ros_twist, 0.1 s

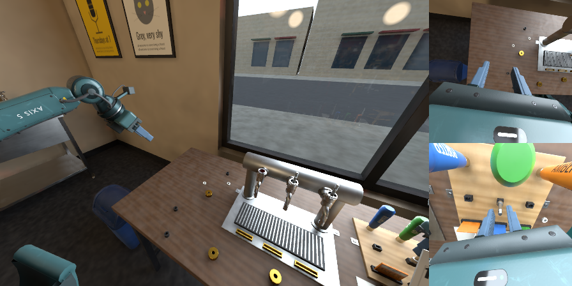R 494 -558 84, -1 0 -100, 9 -100 0, 26. L 501 395 365, 50 -19 -84, -38 -93 -2, 48. Base. Head 15 30. Camera 116 24 606, 83 23 -51, 26 -96 0

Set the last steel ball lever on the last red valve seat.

right_twist: {linear: {x: 0.000, y: -0.001, z: -0.004}, angular: {x: 0.00, y: 0.00, z: 0.00}}
right_gripper: {position: 0.000}
left_twist: {linear: {x: 0.000, y: 0.000, z: 0.000}, angular: {x: 0.00, y: 0.00, z: 0.00}}
left_gripper: {position: 0.048}
cmd_vel: {linear: {x: 0.000, y: 0.000}, angular: {z: 0.00}}
head: {pan: 0.00, tilt: 0.00}
